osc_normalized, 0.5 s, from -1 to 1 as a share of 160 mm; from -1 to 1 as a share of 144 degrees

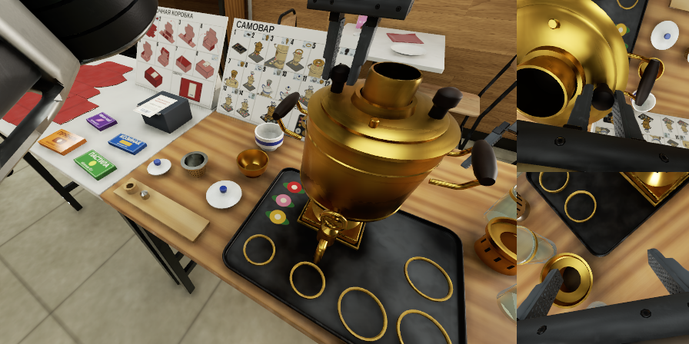R 379 -433 143, -24 44 -87, 87 49 1, 110. L 447 -119 308, 0 0 -100, 53 85 0, 25. Base. Head 0 46. Camera 120 0 440, 69 0 -72, 0 -100 0

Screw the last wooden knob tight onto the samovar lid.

[0.000, 0.000, 0.000, 0.000, 0.000, 0.000, -1.00, 0.000, 0.000, 0.000, 0.000, 0.000, -0.015, 0.27, 0.000, 0.000, 0.000, 0.000, 0.000]
